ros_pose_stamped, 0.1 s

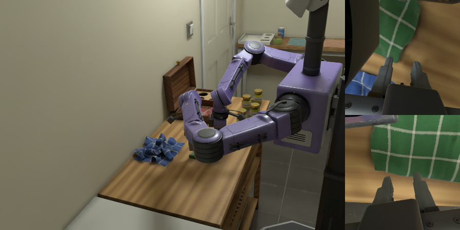R 362 139 876, 4 -1 -100, 40 -92 2, 36. L 449 213 875, -2 -2 -100, -32 95 -2, 33. Base. Camera -167 1277 1642, 50 -74 -45, -85 -53 -7
right_pose: {position: {x: 0.3619, y: 0.1389, z: 0.8761}, orientation: {x: 0.979, y: 0.205, z: 0.020, w: 0.008}}
right_gripper: {position: 0.0364}
left_pose: {position: {x: 0.4489, y: 0.2128, z: 0.8746}, orientation: {x: 0.162, y: -0.987, z: 0.010, w: 0.013}}
left_gripper: {position: 0.0334}
base: {forward: 0.0000, left: 0.0000, turn_left: 0.000}

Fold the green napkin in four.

right_pose: {position: {x: 0.3651, y: 0.0960, z: 0.8790}, orientation: {x: 0.951, y: 0.310, z: 0.012, w: 0.004}}
right_gripper: {position: 0.0394}
left_pose: {position: {x: 0.4418, y: 0.2135, z: 0.8784}, orientation: {x: 0.239, y: -0.971, z: 0.008, w: 0.007}}
